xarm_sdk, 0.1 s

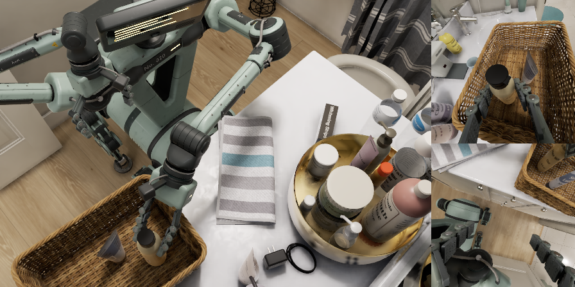R 230 -247 171, 21 -9 -97, 9 -99 11, 116. L 509 -355 139, 20 -68 -71, -96 -27 -1, 48. Camera 760 -420 1016, -33 32 -89, 69 72 1
right.set_servo_cartesian([230.0, -246.7, 171.2, 173.4, -11.5, 6.5])
right.set_gripper_position(850)
left.set_servo_cartesian([509.0, -355.4, 138.9, -179.4, -44.7, -74.7])
left.set_gripper_position(354)

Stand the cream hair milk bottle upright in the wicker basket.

right.set_servo_cartesian([229.9, -246.4, 171.2, 173.3, -11.4, 6.5])
left.set_servo_cartesian([509.1, -353.8, 131.8, -179.4, -44.7, -74.6])
left.set_gripper_position(287)
